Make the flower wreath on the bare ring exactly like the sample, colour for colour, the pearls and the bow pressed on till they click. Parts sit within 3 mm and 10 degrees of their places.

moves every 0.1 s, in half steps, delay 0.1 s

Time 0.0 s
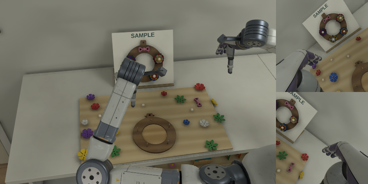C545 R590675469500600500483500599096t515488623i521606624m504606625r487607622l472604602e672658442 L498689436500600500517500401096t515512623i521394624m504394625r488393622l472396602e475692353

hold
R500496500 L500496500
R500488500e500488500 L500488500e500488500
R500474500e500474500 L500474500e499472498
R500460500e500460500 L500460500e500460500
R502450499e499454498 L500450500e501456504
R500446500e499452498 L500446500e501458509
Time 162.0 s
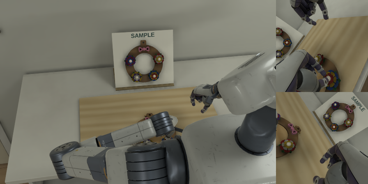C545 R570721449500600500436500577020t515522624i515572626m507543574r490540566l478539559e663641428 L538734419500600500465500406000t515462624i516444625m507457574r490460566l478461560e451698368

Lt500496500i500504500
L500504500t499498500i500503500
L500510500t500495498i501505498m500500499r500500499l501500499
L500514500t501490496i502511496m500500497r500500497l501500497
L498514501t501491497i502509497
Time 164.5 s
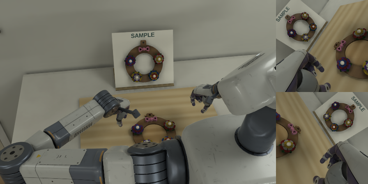C545 R570721449500600500436500577020t515522624i515572626m507543574r490540566l478539559e663641427 L485721431500600500465500406017t515476624i515431625m507457574r490459565l478461559e427664342

L433500515
L464504508
hold
hold
hold
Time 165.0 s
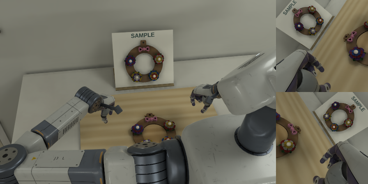C545 R570721449500600500436500577020t515522624i515572626m507543574r490540566l478539559e663641427 L476721433500600500465500406017t515476624i515431625m507457574r490459565l478461559e427662339

L500500500
hold
hold
hold
hold
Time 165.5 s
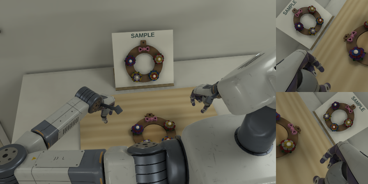C545 R570721449500600500436500577020t515522624i515572626m507543574r490540566l478539559e663641428 L476721433500600500465500406017t515476624i515431625m507457574r490459565l478461559e427662339

hold
hold
hold
hold
hold
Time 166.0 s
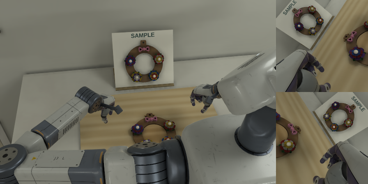C545 R570721449500600500436500577020t515522624i515572626m507543574r490540566l478539559e663641428 L476721433500600500465500406017t515476624i515431625m507457574r490459565l478461559e427662339

done
